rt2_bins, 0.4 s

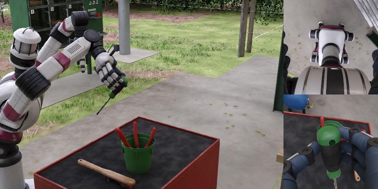R 603 -405 314, 45 -64 -62, -65 -71 27, 27, tips 0 -24 144, 23 16 146, 0 21 146, -23 22 146. L 458 34 275, 0 0 -100, 0 -100 0, 126, tips 0 76 145, 23 -74 147, 0 -74 147, -23 -74 147. Camera 471 -1799 777, 14 93 -34, 99 -16 -1

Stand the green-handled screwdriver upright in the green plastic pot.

0 137 85 136 91 46 121 230 128 128 128 128 128 128 128 128 128 128 128 128 128 128 128 128 128 128 0 128 128 128 128 128 128 128 128 128 128 128 128
